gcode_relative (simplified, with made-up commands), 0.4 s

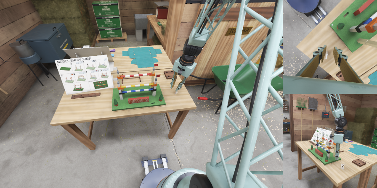R 703 -38 128, 7 5 -100, 64 76 8, 34. Base. Camera 59 212 754, 66 3 -75, 4 -100 0

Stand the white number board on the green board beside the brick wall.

G91 G1 X38.0 Y-41.0 Z-28.5 A-1.0 B4.0 C-2.3 S34.1
